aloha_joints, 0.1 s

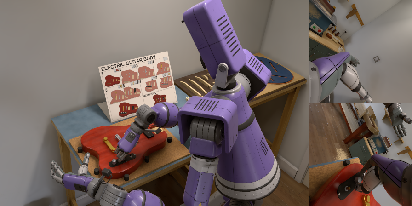R joints 48 8 -53 102 35 -70 -37, 412 128 80, 36 2 -93, -2 100 1, 16, tips 15 25 124, 15 69 126, 6 43 73, -10 40 66. L joints 6 26 48 115 83 -51 54, 431 432 309, 72 -70 0, -69 -71 12, 96, tips 15 12 123, 21 -106 124, 4 -106 125, -13 -107 122. Torso joints 491. Base. Camera -190 1085 1181, 35 -73 -58, -88 -47 5
[0.097, 0.456, 0.843, 2.004, 1.451, -0.883, 0.946, 1.00, 0.015, 0.012, 0.123, 0.021, -0.106, 0.124, 0.004, -0.106, 0.125, -0.013, -0.107, 0.122, 0.832, 0.140, -0.933, 1.786, 0.605, -1.223, -0.653, 0.16, 0.015, 0.025, 0.124, 0.015, 0.069, 0.126, 0.006, 0.043, 0.073, -0.010, 0.040, 0.066, 0.491, 0.000, 0.000, 0.000]

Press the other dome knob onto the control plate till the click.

[0.097, 0.456, 0.843, 2.004, 1.451, -0.883, 0.946, 1.00, 0.015, 0.012, 0.123, 0.021, -0.106, 0.124, 0.004, -0.106, 0.125, -0.013, -0.107, 0.122, 0.858, 0.135, -0.932, 1.824, 0.593, -1.291, -0.617, 0.16, 0.015, 0.025, 0.124, 0.015, 0.068, 0.126, 0.006, 0.043, 0.074, -0.010, 0.040, 0.066, 0.491, 0.000, 0.000, 0.000]
